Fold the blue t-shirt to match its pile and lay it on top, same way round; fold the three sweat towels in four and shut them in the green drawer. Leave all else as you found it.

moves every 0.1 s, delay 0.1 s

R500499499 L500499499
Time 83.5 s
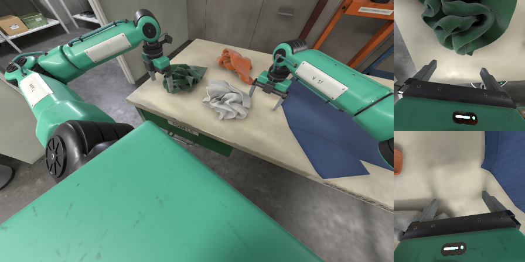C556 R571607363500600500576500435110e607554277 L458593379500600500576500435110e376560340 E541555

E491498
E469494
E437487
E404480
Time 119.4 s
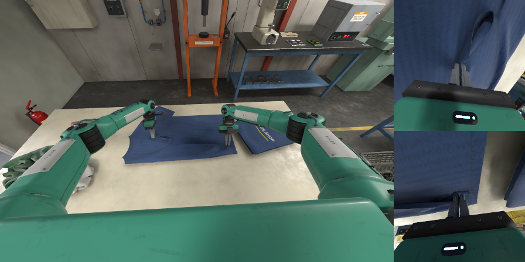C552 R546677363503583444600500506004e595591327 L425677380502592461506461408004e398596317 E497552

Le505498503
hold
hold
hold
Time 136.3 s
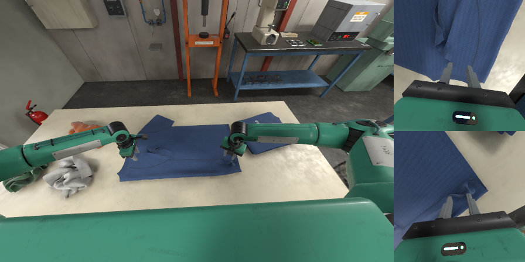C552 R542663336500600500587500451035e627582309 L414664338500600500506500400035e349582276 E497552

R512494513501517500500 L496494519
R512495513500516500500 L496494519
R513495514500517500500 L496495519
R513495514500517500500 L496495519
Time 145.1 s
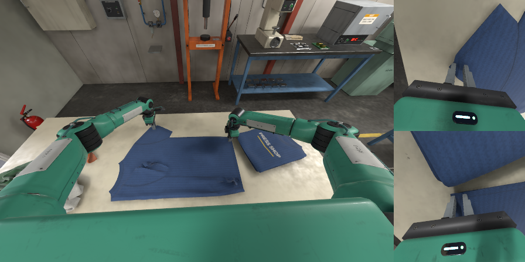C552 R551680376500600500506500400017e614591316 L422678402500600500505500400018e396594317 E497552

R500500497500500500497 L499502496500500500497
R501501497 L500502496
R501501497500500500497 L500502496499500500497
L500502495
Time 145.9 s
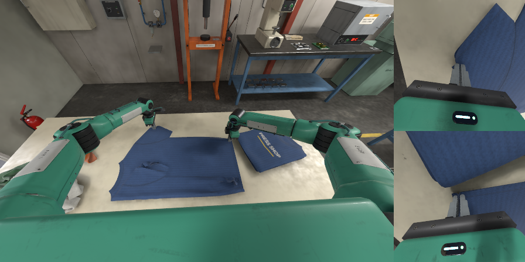C552 R551680374500600500506500400005e615591315 L422678400500600501505500400003e394594315 E497552

L499502497
R500501498500500500508
hold
hold
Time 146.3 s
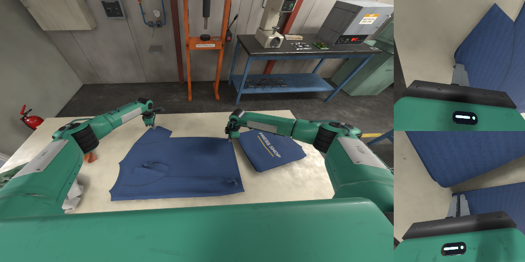C552 R551680374500600500506500400006e615591315 L422678400500600501505501400000e393594315 E497552

hold
hold
R500500499500501500504
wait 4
L499498498499500501540
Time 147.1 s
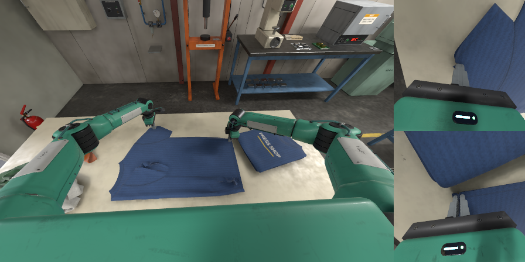C552 R551680374500600500505500400005e615591315 L422678400500600501505501400000e393594315 E497552

L499495498499500501540
L500493498500500500540
L501491498500500500519
L501492499
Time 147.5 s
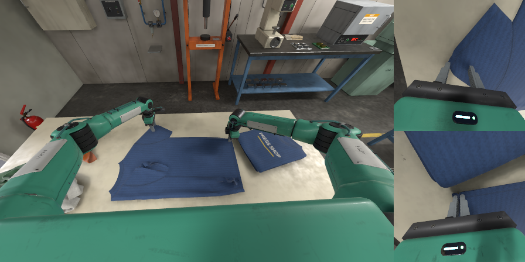C552 R551680374500600500505500400005e616591315 L422676399500600500505500400047e392593315 E497552

L501495499
L501497498
L500497498
L500498498
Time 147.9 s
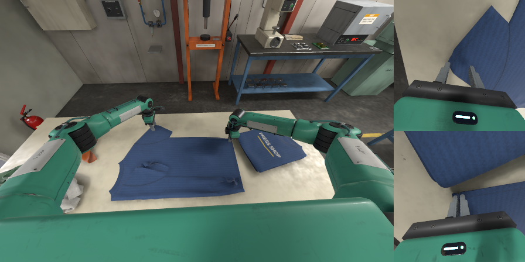C552 R551680374500600500505500400005e616591315 L422675399500600500505500400047e392592315 E497552

hold
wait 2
L500501498
L500503498
L500504498
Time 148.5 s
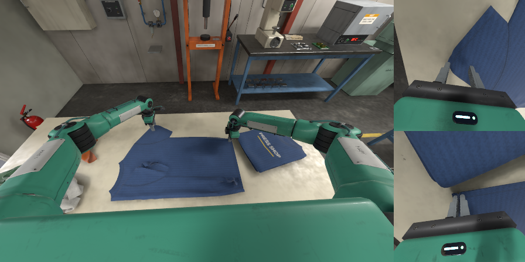C552 R551680374500600500505500400005e616591315 L422675399500600500505500400047e392592315 E497552

L500504498
L501505497
L501505497
L500505498
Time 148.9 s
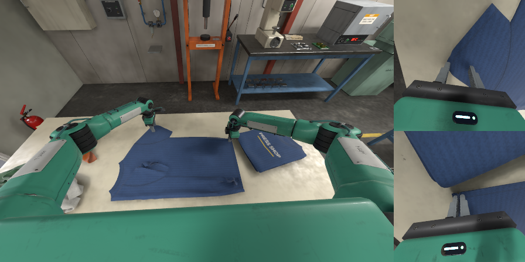C552 R551680374500600500505500400005e616591315 L422677399500600500505500400047e392593315 E497552

L500504498
hold
hold
L500502497500500500497
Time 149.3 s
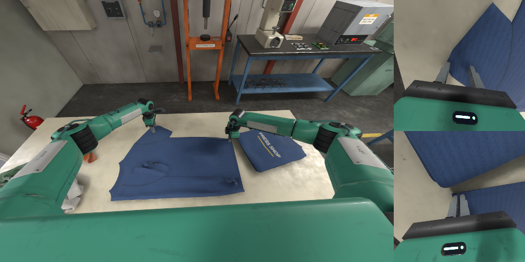C552 R551680374500600500505500400005e615591315 L422678399500600500505500400047e392594315 E497552

L500502497500500500496
L500502497
L500502496499500500497
hold
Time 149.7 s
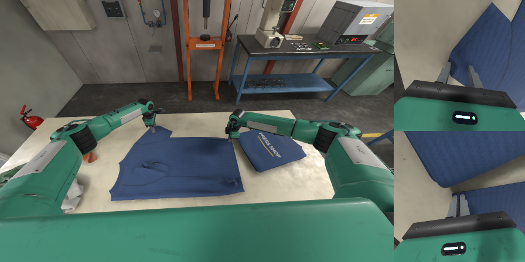C552 R551680374500600500505500400005e615591315 L422678398500600500505500400043e392594314 E497552

L499502496500500500497
L499502496
L499502496500500500497
L499502496
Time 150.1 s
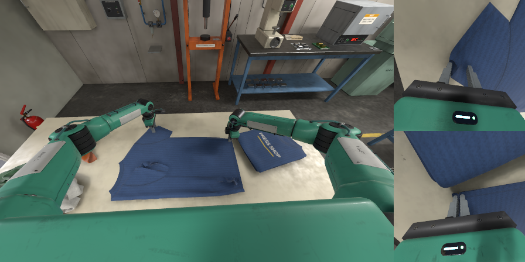C552 R551680374500600500505500400005e615591315 L422678398500600501505501400037e391594314 E497552

L499502496499500500497
L500502496
L500502496500500500497
L499502496
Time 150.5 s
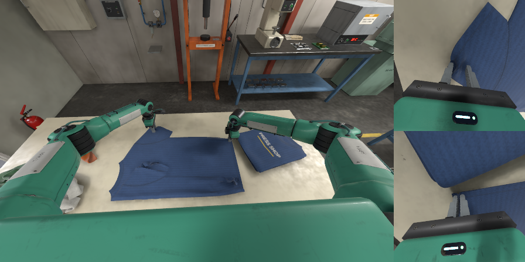C552 R551680374500600500505500400005e615591315 L423678397500600500505500400031e391594313 E497552

L499502496499500500497
L499502496
L499502496500500500497
hold
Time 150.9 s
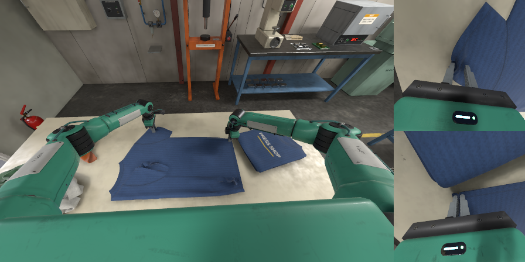C552 R551680374500600500505500400005e615591315 L422678396500600500505500400022e389594313 E497552

L500502496500500501497
L500502496
L499501496499500500497
L499502496
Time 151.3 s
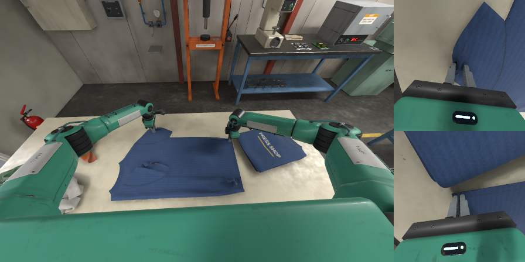C552 R551680374500600500505500400005e615591315 L423678395500600501506501400019e389594312 E497552

L499502497500500500497
L499501496
L499502496500500500497
hold
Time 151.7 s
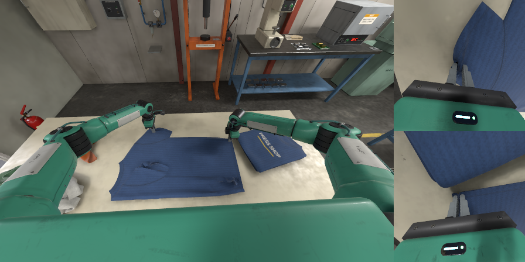C552 R551680374500600500505500400005e615591315 L423678394500600500506500400013e388594312 E497552

L499501497499500500497
L499501496
L500502497500500501497
hold
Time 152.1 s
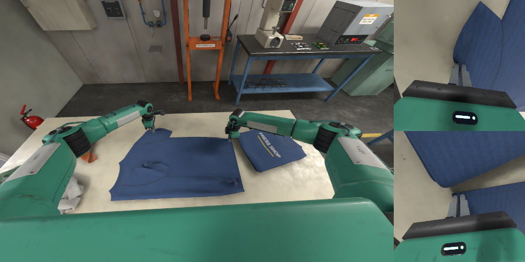C552 R551680374500600500505500400005e615591315 L423678394500600500506500400006e387594312 E497552

hold
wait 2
L499501498500500500504
hold
hold
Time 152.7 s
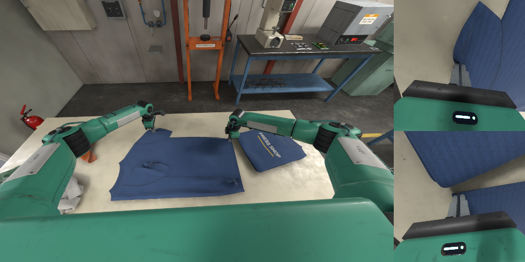C552 R551680374500600500505500400005e615591315 L423678394500600500505500400004e387594311 E497552

hold
hold
R500496497503500500500 L500489494502500500500
R500491495505500500500 L500477489504500500500e479488492
R500488494506500500500 L500470488505500500500e477485491
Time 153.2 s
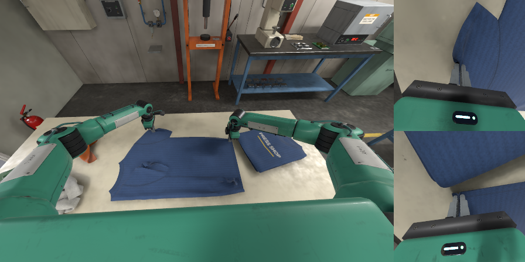C552 R551680373500600502505502400005e616591314 L423676391500600503505503400004e385594310 E497552

R501487494506500500500 L500470487506500500500e478487490
R500489494506500500500 L501474484506500500500
R500490493505500500500 L501477480505500500500
R500491493505500501500 L501480477505500500500
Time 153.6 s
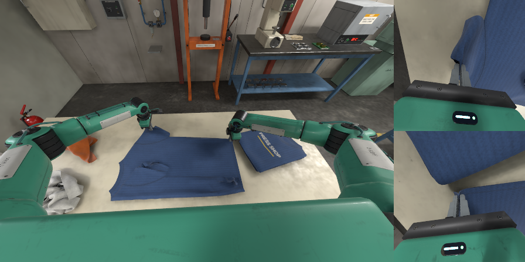C552 R551675371500599511505511401005e621589312 L423664385499599512505512401004e373587305 E497552

R501491493506500501500 L501480477505500500500
R501491492506500500500 L501481476505500500500
R501492492505500500500 L502481476505500500500
R501493492505500500500 L501482475505500500500
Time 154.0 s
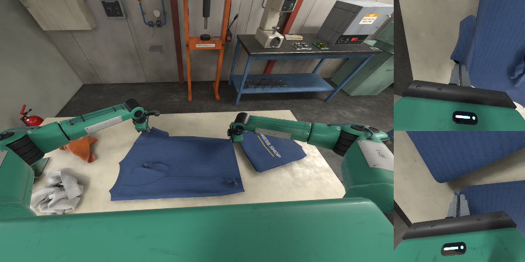C552 R551671368499598520505520402005e626587309 L423655375499598520505520402004e364584297 E497552

R500494491506500500500 L501483475506500500500
R500494490506500500500 L501486474506500500500
R501495490506500500500 L502487473505500500500e487493485
R501496490506500500500 L502489472505500500500
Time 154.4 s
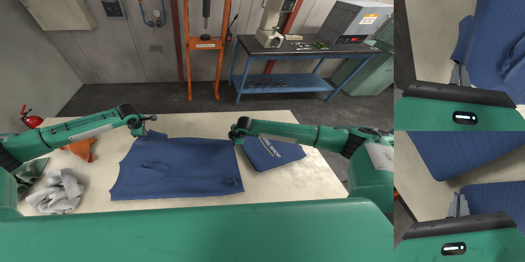C552 R551668364499596528505528404005e629587305 L424649364499596528505528404004e356581289 E497552

R501496490506500500500e505498495 L502491471506500500500
R500497490506500500500 L501494470506500501500
R500497490506500501500 L501496471506500501500
R501499490506500501500 L502499471505500500500
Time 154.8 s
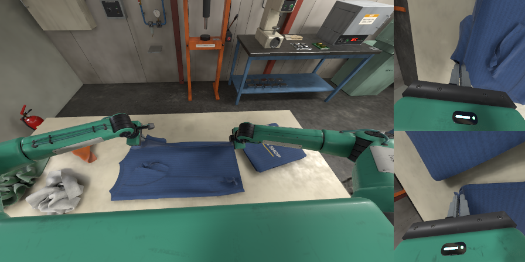C552 R552667360498593537505537407005e632586302 L425645352498593537505537407004e351579281 E497552

R501500490506500500500 L502502470505500500500
R501501490506500500500 L502504471506500500500
R501501490506500500500 L501506471506500500500
R500502490506500500500 L501509472506500501500
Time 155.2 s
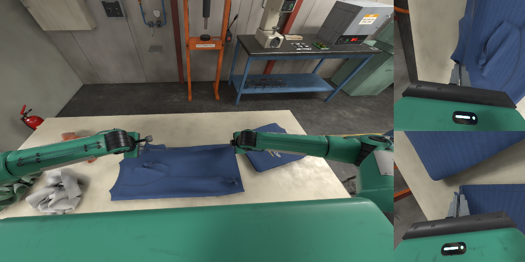C552 R552667356498589545505545411005e635588299 L426647339498589545505545411004e347580272 E497552

R500503491506500500500 L502512473506500501500
R501504491506500500500 L501513474506500500500
R500504492506500501500e502501497 L501514474506500500500
R498504492505500501500e498487511 L501517475505500500500
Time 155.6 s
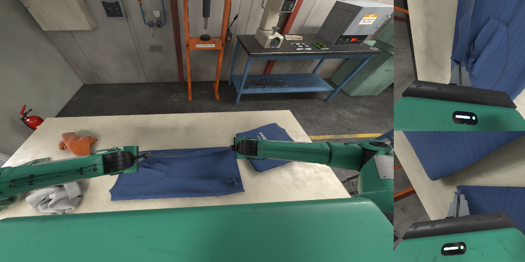C552 R552669352497585553504553415005e636590295 L426652328497585553505553415004e345583265 E497552

R500503494504500500504e494475522 L501519478505500500500
R502502497e495479517 L501520479506501501500
Re498491507 L501518480506501501500
L501511487
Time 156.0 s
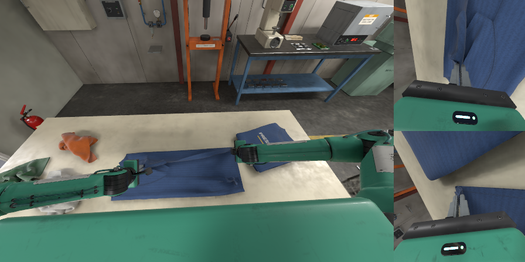C552 R552671351497582557504557418005e635583301 L427661318497580560504560420004e344587259 E497552

L501503495
hold
R500499500
hold
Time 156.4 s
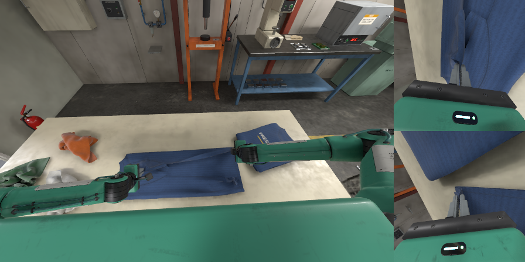C552 R552671351497583556504556418005e635583301 L427663316497579561504561421004e344589258 E497552

hold
hold
R501499498
hold
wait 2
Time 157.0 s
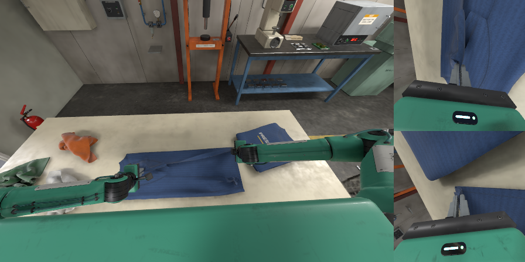C552 R552670350497583556504556418005e635583301 L427663317497579561504561421004e344589258 E497552

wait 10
R500502497499500500500 L500505496502500500500
R500504494498500500500 L500510492503500500500
R501505492497500500500 L501512490504500500500e502506499
R501505492497500500500 L501511491504499500500
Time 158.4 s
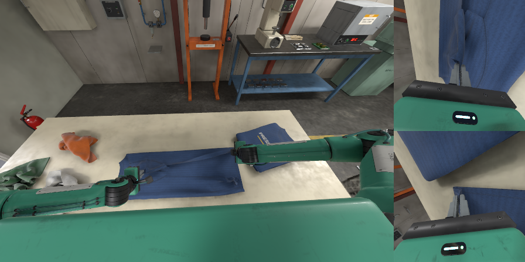C552 R552672348497584554504554416005e635583301 L427667314497577564504564423004e345591257 E497552

R501505493497500499500 L501511491503499500500
R500505493497500499500 L501512491503500500500
R500505493497500500500 L500512491503500500500
R501505493497500500500 L500510491503500500500
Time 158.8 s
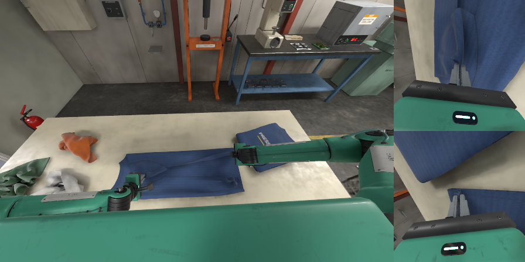C552 R552675346498586550505550414005e634584301 L427672311496574567504567426004e346594256 E497552

R501503496498500500500 L501505494
L500501498
R500499499
hold
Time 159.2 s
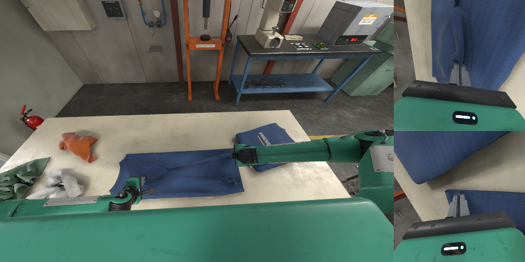C552 R553676345498588548505548412005e634584302 L427674309496573568504568427004e346596255 E497552

hold
R500499499500500500525 L501499499500500500526
R500498499 L501498498
R500498499 L500498498
R501498498 L500498498
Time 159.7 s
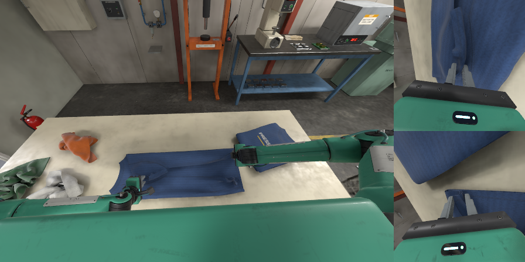C552 R552676345498588548505548412030e634584301 L427674309496573568504568427027e346596255 E497552

L500498498
R500498497 L500498497
R500494493497500500500 L500494492498500500500
R501490488494500500500 L501490486495500500500
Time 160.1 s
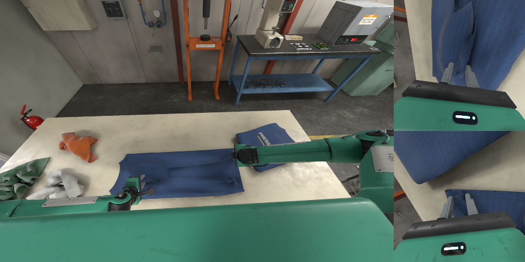C552 R553675344498588548505548412030e635584301 L427673309496573568504568427030e346595255 E497552

R501488485493500500500 L502488483493500499500
R501488484493500499500 L501487483493500499500
R503487484493500499500 L497486485492500500500
R507485485492500500500 L492486488491500500500
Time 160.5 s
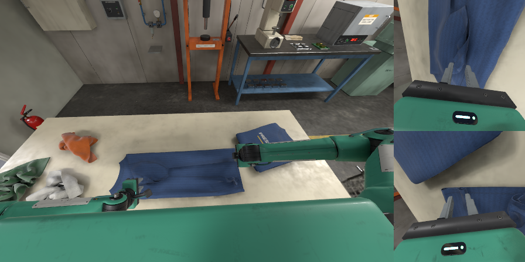C552 R553671338498592539505539408030e636580300 L427668302497579561505561421030e344591253 E497552

R514481484491500500500e513480490 L481484495488500500500
R522478484490500500500e516475485 L471483500486500500500
R525476484489500500500 L466481503485500499500
R526476484489500499500 L466481503485500499500
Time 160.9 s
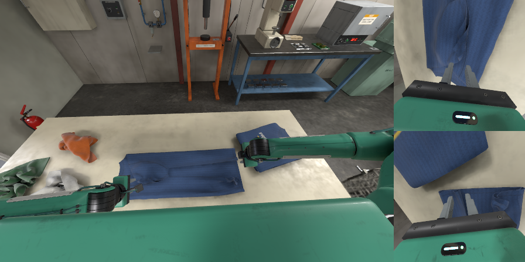C552 R559662332499596526505526404030e642571295 L419662299497589546505546411030e339578248 E497552

R526475484489500499500 L466481503485500499500
R526476484489500499500 L466481503485500499500
R526476485489500499500 L466480503484500499500
R524477486490500500500 L469482502485500499500
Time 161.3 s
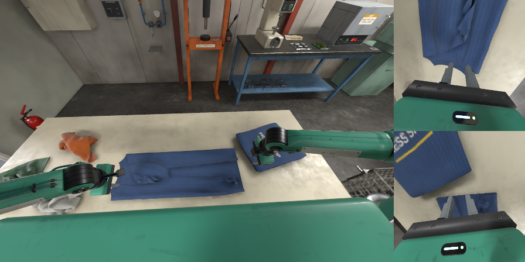C552 R571652325500599510505510401030e650563284 L404653301499597525505525403030e336563238 E497552

R515485491494500500500 L481489500491500500500
L494496499
hold
hold
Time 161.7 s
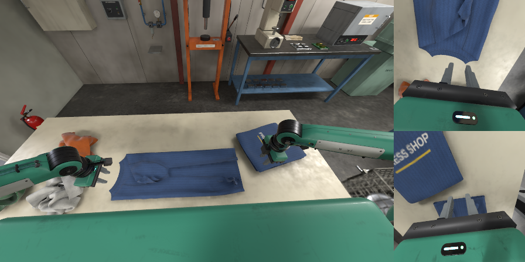C552 R577645322500600501505501400030e653560277 L395648302500599511505511401030e335559234 E497552

hold
hold
hold
R501500499
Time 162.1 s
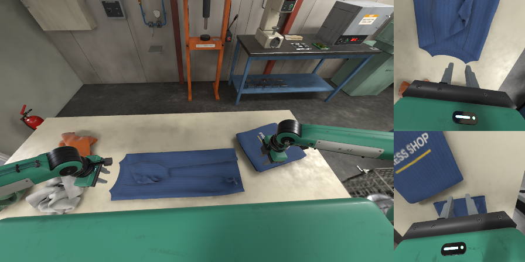C552 R577645322500600501505501400030e653560277 L396648302499599511505511401030e335559234 E497552

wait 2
R500500499
hold
B501497498
B502490492
B503479483
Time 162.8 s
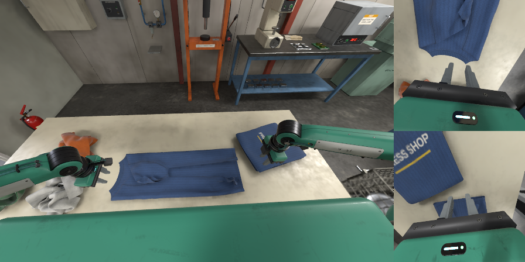C552 R578646322500600501505501400030e654560277 L396648302499599511505511401030e336559234 E497552

B505468474
B507458466
B508451459
B508444453
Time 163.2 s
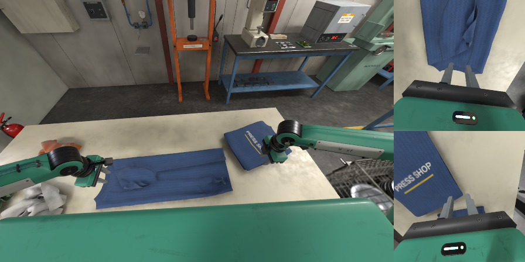C552 R578646322500600501505501400030e655560277 L396648302500599511505511401030e337560235 E497552

R500499498500500500500 B509439449
B509437448
B509436447
B508437448
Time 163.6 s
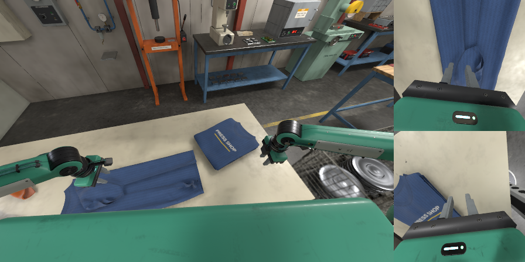C552 R578646321500600500505500400030e654560277 L396648302499599511505511401030e336559234 E497552

B508440450
B508446455
B508452460
B506461467
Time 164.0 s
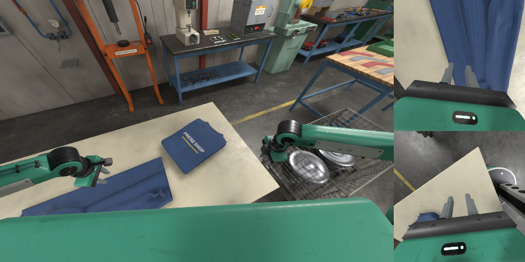C552 R577646321500600500505500400030e652560277 L395648302499599511505511401030e334559234 E497552

B505470475
B503481485
B501492493
hold
